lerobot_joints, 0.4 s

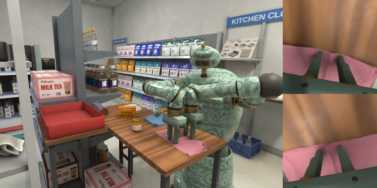R joints 118 -4 -91 69 -121 111 50, 573 76 14, 0 0 -100, -23 -97 0, 33. L joints 136 30 -108 119 132 -90 97, 475 99 14, 0 0 -100, 25 97 1, 33. Torso joints 107. Base. Camera 1176 509 374, -67 -72 -20, -74 68 2
{"right_j1.pos": 118.0, "right_j2.pos": -4.1, "right_j3.pos": -90.6, "right_j4.pos": 69.0, "right_j5.pos": -120.6, "right_j6.pos": 111.4, "right_j7.pos": 50.4, "right_grip.pos": 30, "left_j1.pos": 135.6, "left_j2.pos": 30.2, "left_j3.pos": -107.9, "left_j4.pos": 119.3, "left_j5.pos": 131.8, "left_j6.pos": -90.4, "left_j7.pos": 96.5, "left_grip.pos": 30, "t1.pos": 106.8, "forward.pos": 0.0, "left.pos": 0.0, "turn_left.pos": 0.0}

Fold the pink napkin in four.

{"right_j1.pos": 117.7, "right_j2.pos": -4.0, "right_j3.pos": -90.7, "right_j4.pos": 69.2, "right_j5.pos": -120.8, "right_j6.pos": 111.0, "right_j7.pos": 50.8, "right_grip.pos": 21, "left_j1.pos": 135.1, "left_j2.pos": 30.5, "left_j3.pos": -108.0, "left_j4.pos": 119.6, "left_j5.pos": 131.1, "left_j6.pos": -90.1, "left_j7.pos": 96.5, "left_grip.pos": 21, "t1.pos": 106.3, "forward.pos": 0.2, "left.pos": 0.1, "turn_left.pos": 0.0}
